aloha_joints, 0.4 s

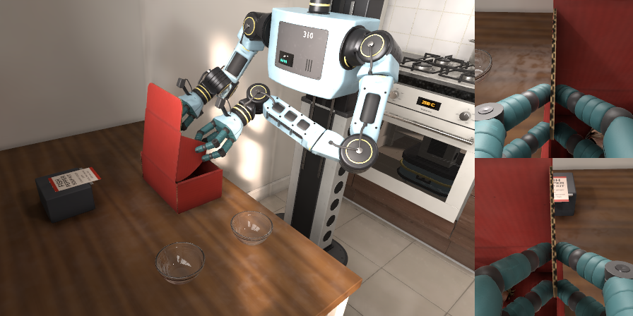R joints 6 31 -35 131 -13 -73 138, 502 -148 165, 86 0 -51, 0 -100 -1, 0, tips 19 -7 131, 19 7 131, -19 8 131, -19 -6 130. L joints 29 23 -62 120 -17 -87 155, 503 47 165, 86 1 -51, 1 -100 0, 0, tips 18 6 131, 19 -8 132, -19 -8 130, -19 6 130. Torso joints 660. Base. Camera 949 720 588, -57 -67 -48, -78 62 6
[0.504, 0.406, -1.083, 2.101, -0.302, -1.511, 2.702, 0.00, 0.018, 0.006, 0.131, 0.019, -0.008, 0.132, -0.019, -0.008, 0.130, -0.019, 0.006, 0.130, 0.100, 0.538, -0.615, 2.292, -0.225, -1.275, 2.411, 0.00, 0.019, -0.007, 0.131, 0.019, 0.007, 0.131, -0.019, 0.008, 0.131, -0.019, -0.006, 0.130, 0.660, 0.000, 0.000, 0.000]

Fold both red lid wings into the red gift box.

[0.291, 0.390, -1.167, 1.979, -0.866, -1.323, 2.945, 0.00, 0.018, -0.003, 0.127, 0.019, 0.007, 0.125, -0.019, 0.003, 0.125, -0.019, -0.002, 0.127, -0.129, 0.522, -0.689, 2.178, -0.857, -0.957, 2.797, 0.00, 0.019, 0.002, 0.127, 0.019, -0.005, 0.125, -0.019, -0.005, 0.125, -0.019, 0.004, 0.126, 0.660, 0.000, 0.000, 0.000]
